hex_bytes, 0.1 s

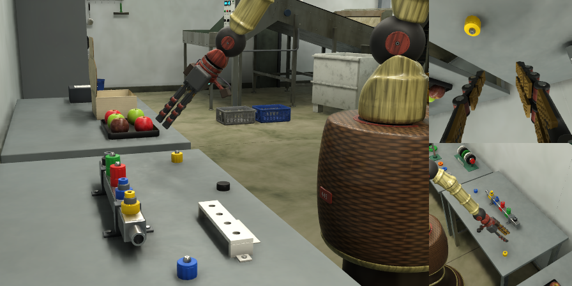R -126 276 1461, -61 77 18, -31 -2 -95, 52. Camera 1242, 0 23 97, 100 0 0

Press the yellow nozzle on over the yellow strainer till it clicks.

8967598B782A7FE82E9AA
